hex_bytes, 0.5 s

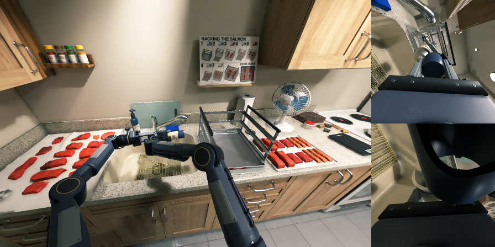R -106 516 662, 29 36 89, -12 -90 41, 53. L -208 477 610, 96 0 27, 11 -92 -37, 50. Base. Head -8 32. Camera 808, 0 53 85, 100 0 0

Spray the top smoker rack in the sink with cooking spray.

96778F80887898493D9CA81E7E0736A0E7F783DA2D800800800800800
